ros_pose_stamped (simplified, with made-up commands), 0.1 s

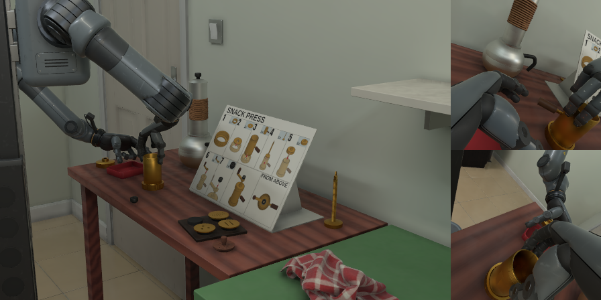R 320 92 97, 0 -1 -100, -58 82 -1, 49, tips 17 13 123, 27 79 124, 6 79 124, -13 42 57. L 280 208 73, 30 -83 -47, -94 -34 0, 90, tips 17 7 124, 28 -99 125, 6 -100 125, -13 -40 66. Base. Camera -4 -1684 616, 29 92 -27, 95 -30 0
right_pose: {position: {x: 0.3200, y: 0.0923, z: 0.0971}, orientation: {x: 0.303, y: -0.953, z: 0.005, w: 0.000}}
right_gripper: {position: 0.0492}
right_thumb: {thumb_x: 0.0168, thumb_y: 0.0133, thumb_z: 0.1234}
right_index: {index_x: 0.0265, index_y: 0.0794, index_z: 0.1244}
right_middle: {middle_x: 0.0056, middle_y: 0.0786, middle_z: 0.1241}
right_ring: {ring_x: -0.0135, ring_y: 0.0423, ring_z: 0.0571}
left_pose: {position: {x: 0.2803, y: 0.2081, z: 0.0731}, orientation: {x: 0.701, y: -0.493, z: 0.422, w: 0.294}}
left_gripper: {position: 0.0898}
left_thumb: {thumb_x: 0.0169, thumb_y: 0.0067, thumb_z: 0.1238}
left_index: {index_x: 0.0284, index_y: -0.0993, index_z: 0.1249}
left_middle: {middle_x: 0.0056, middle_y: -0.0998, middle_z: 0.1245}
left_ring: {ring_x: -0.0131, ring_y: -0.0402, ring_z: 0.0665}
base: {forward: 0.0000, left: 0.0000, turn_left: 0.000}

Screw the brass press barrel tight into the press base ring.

right_pose: {position: {x: 0.3202, y: 0.0934, z: 0.0921}, orientation: {x: 0.080, y: -0.997, z: 0.001, w: -0.001}}
right_gripper: {position: 0.0344}
right_thumb: {thumb_x: 0.0200, thumb_y: 0.0477, thumb_z: 0.1152}
right_index: {index_x: 0.0256, index_y: 0.0612, index_z: 0.1213}
right_middle: {middle_x: 0.0056, middle_y: 0.0618, middle_z: 0.1200}
right_ring: {ring_x: -0.0133, ring_y: 0.0415, ring_z: 0.0575}
left_pose: {position: {x: 0.2808, y: 0.2090, z: 0.0727}, orientation: {x: 0.701, y: -0.493, z: 0.422, w: 0.295}}
left_gripper: {position: 0.0897}
left_thumb: {thumb_x: 0.0170, thumb_y: 0.0068, thumb_z: 0.1240}
left_index: {index_x: 0.0282, index_y: -0.0994, index_z: 0.1249}
left_middle: {middle_x: 0.0056, middle_y: -0.0996, middle_z: 0.1243}
left_ring: {ring_x: -0.0130, ring_y: -0.0402, ring_z: 0.0658}
base: {forward: 0.0001, left: 0.0000, turn_left: 0.000}
